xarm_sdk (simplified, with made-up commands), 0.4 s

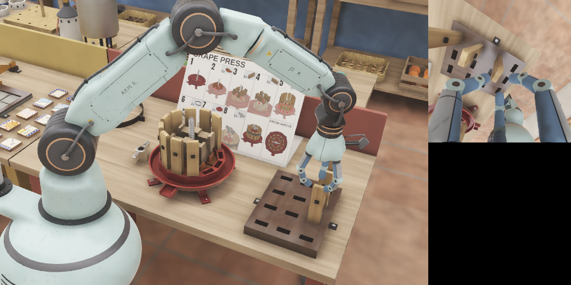R 295 -494 177, 0 1 -100, -100 0 0, 38, tips 0 -27 147, 23 14 146, -23 13 146. Base. Camera -660 -647 946, 74 35 -58, 44 -90 2
arm.set_servo_cartesian([294.9, -493.8, 176.8, 179.9, 0.4, -89.8])
arm.set_gripper_position(228)
arm.move_thumb(0.0, -27.5, 146.6)
arm.move_index(23.3, 13.8, 146.2)
arm.move_middle(-23.2, 13.3, 146.4)
base.move(0.0, 0.0, 0.0)

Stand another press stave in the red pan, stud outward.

arm.set_servo_cartesian([296.6, -498.1, 148.4, 180.1, -0.2, -89.9])
arm.set_gripper_position(232)
arm.move_thumb(0.0, -27.8, 147.0)
arm.move_index(23.9, 14.5, 146.1)
arm.move_middle(-23.5, 13.3, 146.4)
base.move(-0.1, 0.1, 0.0)
